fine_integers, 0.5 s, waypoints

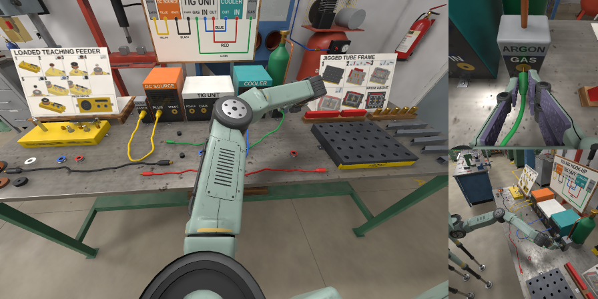R 831 -518 84, 68 -15 -71, -21 -98 0, 15. Base. Camera 234 -24 501, 68 -21 -70, -30 -95 0
83092,-51796,8369,28179,-3048,11498,1451,0,0,0

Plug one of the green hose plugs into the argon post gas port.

83595,-51933,8414,28166,-3043,11525,0,22,25,0
